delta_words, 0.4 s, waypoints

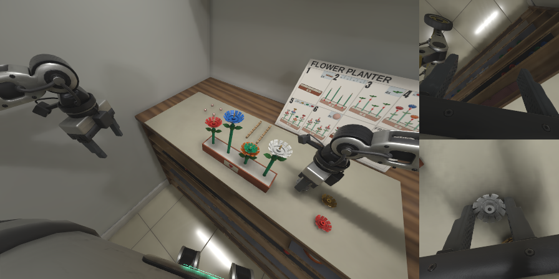R 310 438 205, 0 100 0, 83 0 56, 40. L -307 325 284, 0 100 0, 10 0 99, 78. Base. Camera 466, 0 74 68, 100 0 0

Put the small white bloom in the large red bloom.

R left 10 up 113 away 11 tipaway 0 close 5 L right 0 B500500500
